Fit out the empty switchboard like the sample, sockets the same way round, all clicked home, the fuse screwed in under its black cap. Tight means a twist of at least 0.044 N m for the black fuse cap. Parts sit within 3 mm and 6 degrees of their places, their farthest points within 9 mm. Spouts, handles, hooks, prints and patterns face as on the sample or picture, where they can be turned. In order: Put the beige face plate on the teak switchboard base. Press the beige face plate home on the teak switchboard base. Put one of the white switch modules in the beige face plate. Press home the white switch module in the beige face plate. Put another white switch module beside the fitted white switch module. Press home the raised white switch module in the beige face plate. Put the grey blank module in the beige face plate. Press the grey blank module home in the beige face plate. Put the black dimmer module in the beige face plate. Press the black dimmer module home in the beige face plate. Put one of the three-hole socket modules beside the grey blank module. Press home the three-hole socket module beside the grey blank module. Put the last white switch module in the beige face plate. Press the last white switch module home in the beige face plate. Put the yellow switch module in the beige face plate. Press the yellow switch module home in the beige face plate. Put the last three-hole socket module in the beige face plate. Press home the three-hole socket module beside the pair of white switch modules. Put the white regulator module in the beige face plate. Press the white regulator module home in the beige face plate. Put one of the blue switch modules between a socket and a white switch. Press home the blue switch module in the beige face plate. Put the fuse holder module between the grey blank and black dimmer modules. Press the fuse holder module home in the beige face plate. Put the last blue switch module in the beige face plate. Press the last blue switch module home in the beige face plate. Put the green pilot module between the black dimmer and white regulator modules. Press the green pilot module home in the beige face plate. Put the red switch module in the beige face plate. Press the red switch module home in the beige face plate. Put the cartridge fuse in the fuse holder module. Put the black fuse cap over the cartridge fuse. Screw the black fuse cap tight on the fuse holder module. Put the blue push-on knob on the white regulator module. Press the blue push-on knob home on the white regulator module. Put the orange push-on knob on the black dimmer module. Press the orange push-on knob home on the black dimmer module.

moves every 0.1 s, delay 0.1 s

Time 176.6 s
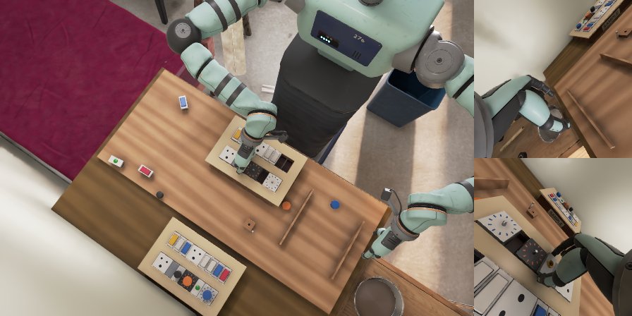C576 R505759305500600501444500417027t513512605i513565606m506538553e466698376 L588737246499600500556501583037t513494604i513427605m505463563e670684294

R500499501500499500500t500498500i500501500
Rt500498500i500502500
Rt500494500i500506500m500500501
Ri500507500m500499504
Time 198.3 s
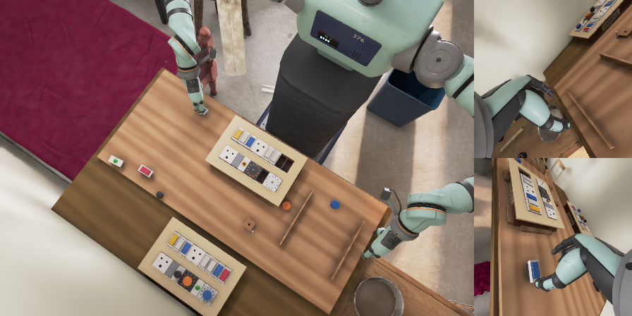C576 R470756354500600500517500401038t512504604i513573606m505536562e458709450 L588737246500600500556500583037t513494604i513427605m505463563e670684294

R500499501500481500500e499511493
R500499501500481500500
R501498501500481500500
R501498501500481500500
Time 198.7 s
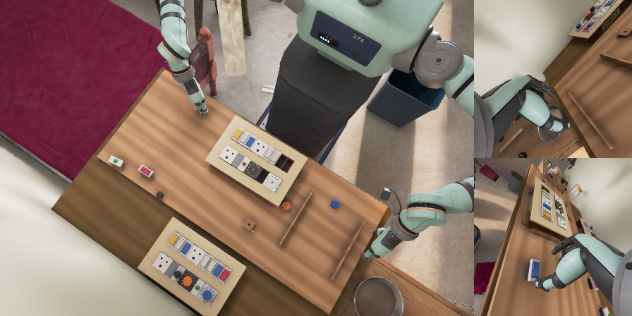C576 R470756354500600500545500411038t512504604i513573606m505536562e458712447 L588737246500600500556500583037t513494604i513427605m505463563e670684294

R501500502500481500500
R501502501500481500500
R500505501500482500500
R500508501500484500500
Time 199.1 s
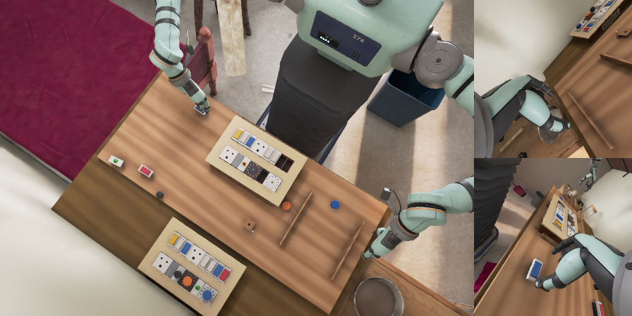C576 R470757354500600500569500428038t512504604i513573606m505536562e457715442 L588737246500600500556501583037t513494604i513427605m505463563e670684294

R500510501500488500500
R501508501500494501500
R501505501500498501500
hold
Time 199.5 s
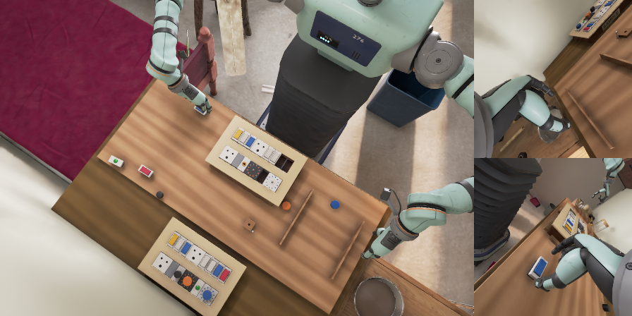C576 R470761354500600500581500441038t512504604i513573606m505536562e457719438 L588737246500600500556500583037t513494604i513427605m505463563e670684294

hold
hold
R500504501
R501508501
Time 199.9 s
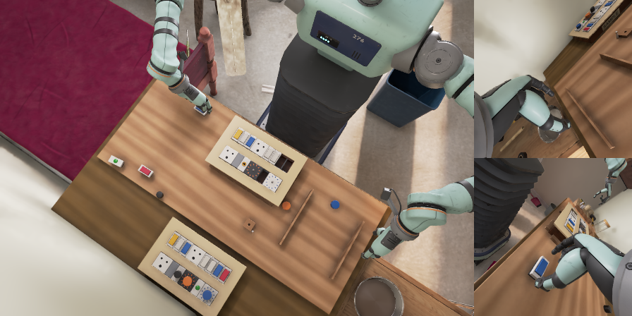C576 R470762354500600500581500442038t512504604i513573606m505536562e457719438 L588737246500600500556500583037t513494604i513427605m505463563e670684294

R501509501
R500509501t500504500i500498500
R500507501t500506500i500496500
R501504501i500496500
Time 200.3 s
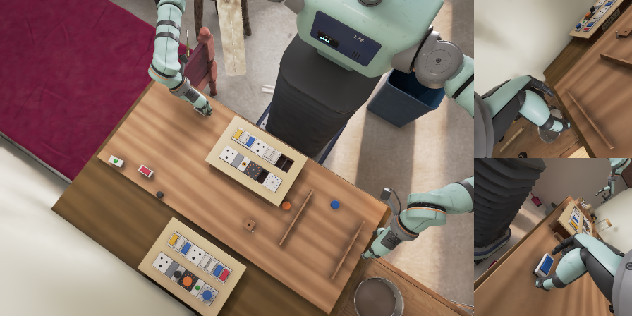C576 R470767354500600500581500442036t512506604i513572606m505536562e458722438 L588737246500600500556500583037t513494604i513427605m505463563e670684294

R501502501t500505500i500496500
Rt500504500i500496500
Rt500504500i500495500
R500499501t500504500i500495500
Rt500502500i500498500
